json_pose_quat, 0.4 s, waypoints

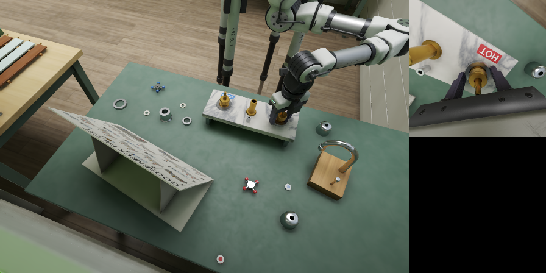R 575 -41 89, -1 0 -100, -32 95 0, 57. Base. Camera 1040 -330 719, -54 3 -84, 6 100 0
{"arm": {"position": [0.575, -0.041, 0.089], "rotation": [0.006, 0.160, -0.987, 0.000], "gripper": 0.057}, "base": [0.000, 0.000, 0.000]}

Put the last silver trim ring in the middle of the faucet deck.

{"arm": {"position": [0.575, -0.041, 0.094], "gripper": 0.070}}
